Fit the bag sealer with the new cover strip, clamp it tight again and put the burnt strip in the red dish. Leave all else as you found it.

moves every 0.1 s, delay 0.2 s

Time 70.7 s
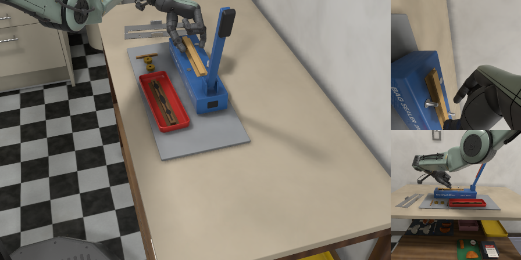C544 R498682528526565429595495531023t520526648i520584649m508553585r487548578e426625477

R489500516500482502500t500490500i500509500
R489500516501482502500t500489500i500510500m500500502
R489500516501482502500t500489500i500510500
R489500516501482502500t500489500i500511500
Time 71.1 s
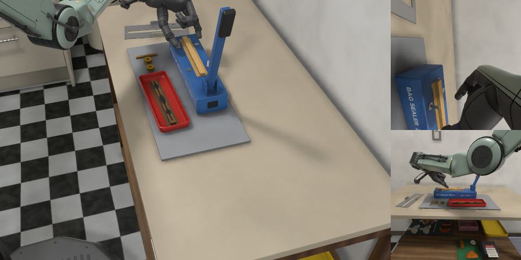C544 R493680536542567439583498556042t519514649i520597650m508552589r487548579e420632470

R489500515501483502500t500489500i500511500
R489500515501483502500t500489500i500510500
R490500516502482502500t500492500i500508500
R490500515502482502500t500497500
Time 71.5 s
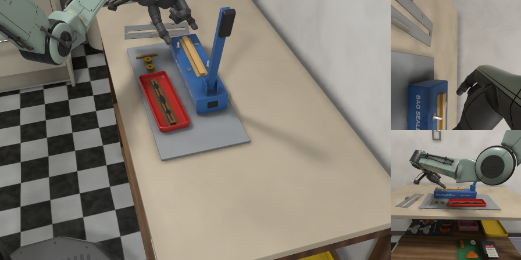C544 R488680544555569454565499576064t519499649i519611650m508552590r487548579e416638463

R490500515501483502500
R490500515501483502500t500501500
R491500515501482503500
R491500515501482503500
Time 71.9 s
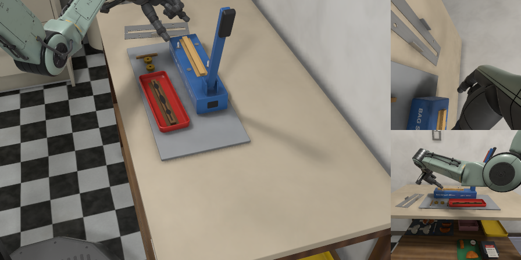C544 R484680551563572471542500591072t519494649i519618650m508552590r487548579e415641457

R491500515502483502500
R491500515502483502500
R490500516501482503500
R489502520501482503500
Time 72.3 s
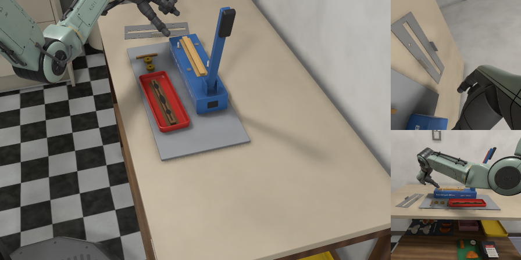C544 R480680558566574487519500598071t519494649i519618650m508552590r487548579e415643453

R487507525501484502500
R483514532501488502500
R480519537501492501500
R480521538501496501500
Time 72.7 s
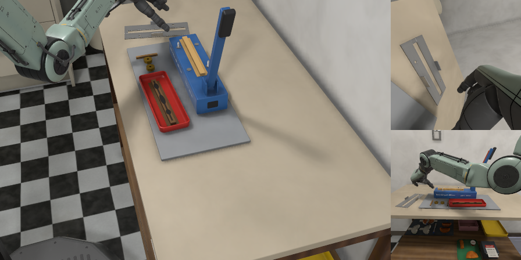C544 R474682570565576507491498600071t519494649i519618650m508552590r487548579e416643454

R481522536
R484522528
R488522520
R493516511
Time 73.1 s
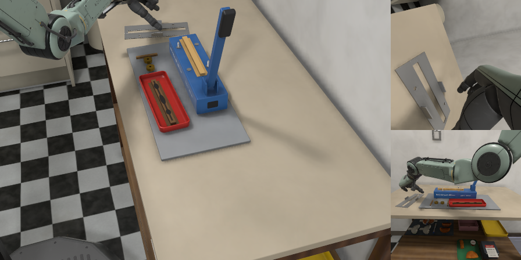C544 R465692586564576511486498599071t519494649i519618650m508552590r487548579e416636466

hold
R499501500
hold
hold
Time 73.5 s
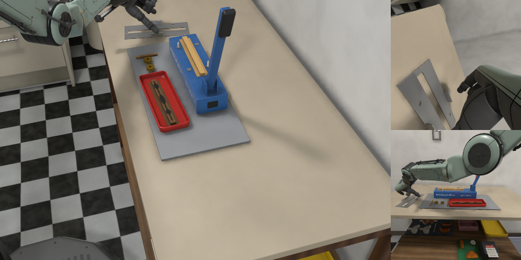C544 R463697590563577511486498599071t519494649i519618650m508552590r487548579e416631472

R502507500t500503500i500496500
R504516500500499500500t500507500i500493500
R504517500t500510500i500491500
R502514499t500510500i500491500
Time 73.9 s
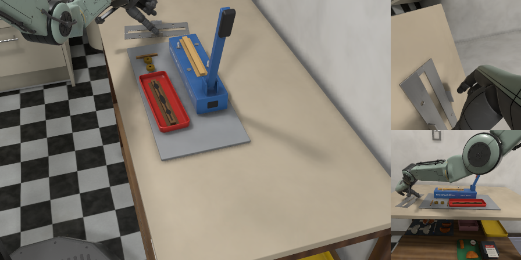C544 R463699590563577511486497599068t519496649i519614650m508552590r487548579e416631473

R500508500t500510500i500491500
Rt500502500i500498500m500500499
Rt502508500i501492500m500500497r500500497
Rt502516500i501485500m500499496r500500496
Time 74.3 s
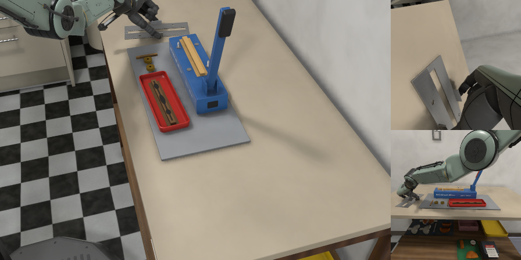C544 R464704590563577512485497599054t518506649i519606650m508552590r487548579e417629475

Rt502518500i501483500m500500496
Rt502521499i501480499m500500496r500500497
Rm500500496r500500497
Rt503521499m500500496r500500497
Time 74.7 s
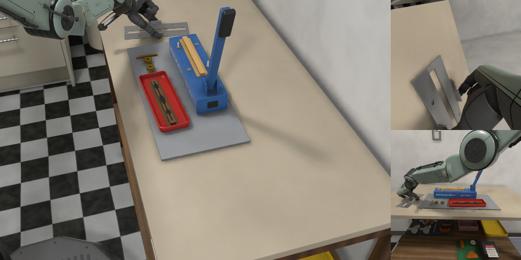C544 R464704590563577512485498599052t518507649i519604650m508552585r487548575e417629475

R500499500m500500496r500501497
R500497500
R500493500m500500496r500501497
R500488500
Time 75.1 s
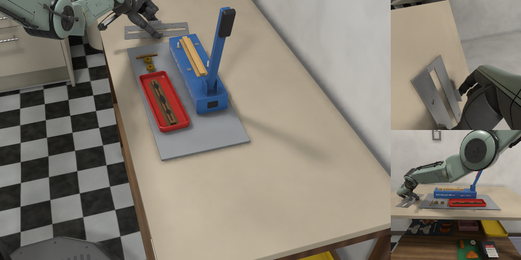C544 R464704590563577511485498599052t519507649i519604650m508552580r487549571e417629475

R500482500
R500478500t500521499i502480499m500502499r500502498
R500483500
hold
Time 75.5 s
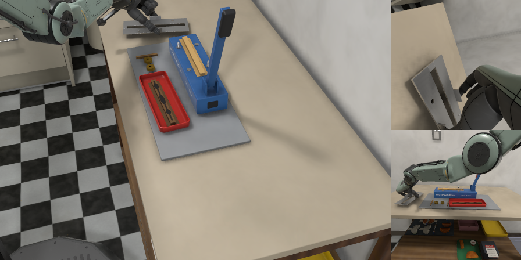C544 R464698590563577512485497599052t521507649i519604650m508552576r487550569e416631473

hold
R505487491
R510473481
R513466473500501500500
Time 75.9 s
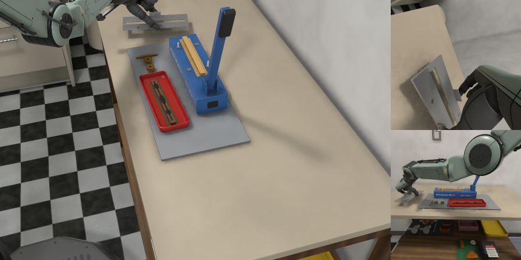C544 R464695589563577512485498599053t520507649i519604650m508554576r487552567e416632472

R515464470500504500500
R517472469500511500500
R518483467499518500500t499520499
R518491467499523499500
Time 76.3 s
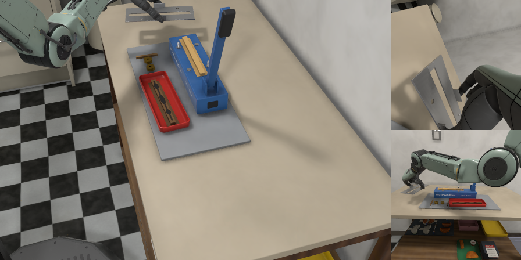C544 R469682579563577511487497599053t520507649i519604650m508554576r487552567e416639461

R518496469499526499500
R518499469499527500500
R518499469499527500500
R518499469499527499500
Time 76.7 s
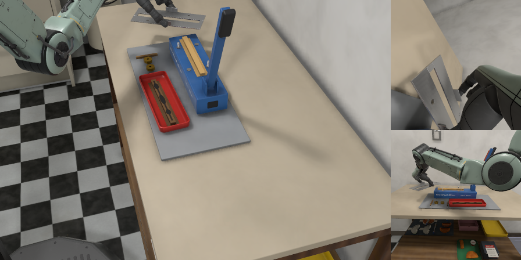C544 R478677563562577487524498597053t519507649i519604650m508554576r487552567e415641458

R519499469499527499500
R519500468499526500500
R520499468499526500500
R520499468499527500500
